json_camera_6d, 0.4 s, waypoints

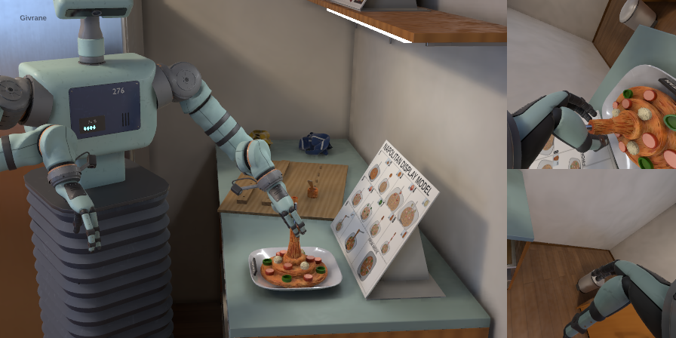R -339 138 1271, -1 95 32, 59 26 -76, 81, tips 13 -10 103, 18 89 104, 3 90 105. L 98 144 1520, 40 80 44, -39 -29 87, 35, tips 12 -16 105, 18 -63 105, 4 -63 106. Base. Camera 752, 0 -95 -32
{"right": {"position": [-0.339, 0.138, 1.271], "rotation": [0.807, -0.185, 0.561, 0.591, 0.261, -0.763], "gripper": 0.081, "thumb": [0.013, -0.010, 0.103], "index": [0.018, 0.089, 0.104], "middle": [0.003, 0.090, 0.105]}, "left": {"position": [0.098, 0.144, 1.520], "rotation": [-0.828, 0.526, -0.193, -0.388, -0.290, 0.875], "gripper": 0.035, "thumb": [0.012, -0.016, 0.105], "index": [0.018, -0.063, 0.105], "middle": [0.004, -0.063, 0.106]}, "base": [0.000, 0.000, 0.000]}

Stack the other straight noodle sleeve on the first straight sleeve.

{"right": {"position": [-0.339, 0.138, 1.271], "rotation": [0.807, -0.185, 0.561, 0.591, 0.260, -0.763], "gripper": 0.081, "thumb": [0.013, -0.010, 0.103], "index": [0.018, 0.089, 0.104], "middle": [0.003, 0.090, 0.105]}, "left": {"position": [0.137, 0.113, 1.536], "rotation": [-0.784, 0.554, -0.280, -0.490, -0.277, 0.826], "gripper": 0.035, "thumb": [0.012, -0.016, 0.105], "index": [0.018, -0.063, 0.105], "middle": [0.004, -0.063, 0.106]}, "base": [0.000, 0.000, 0.000]}
